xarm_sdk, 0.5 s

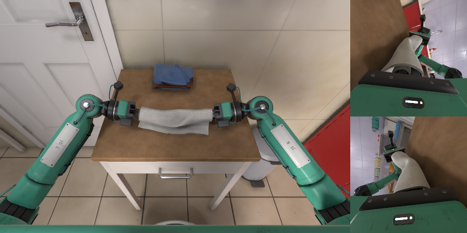R 501 -60 848, 1 97 -23, 47 -20 -86, 3. L 499 61 856, 0 -97 -22, -48 -20 86, 8. Base. Head 0 50. Camera 131 0 1296, 64 0 -77, 0 -100 0
right.set_servo_cartesian([500.5, -60.1, 847.6, -104.9, -27.3, 6.7])
right.set_gripper_position(24)
left.set_servo_cartesian([499.3, 61.3, 855.9, 104.7, -27.8, -7.2])
left.set_gripper_position(59)
base.move(0.0, 0.0, 0.0)
head.move(0.1, 49.9)

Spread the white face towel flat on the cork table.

right.set_servo_cartesian([500.6, -60.1, 847.6, -105.0, -27.3, 6.7])
right.set_gripper_position(28)
left.set_servo_cartesian([499.7, 78.7, 855.7, 104.6, -27.0, -7.1])
left.set_gripper_position(68)
base.move(0.0, -0.1, 0.0)
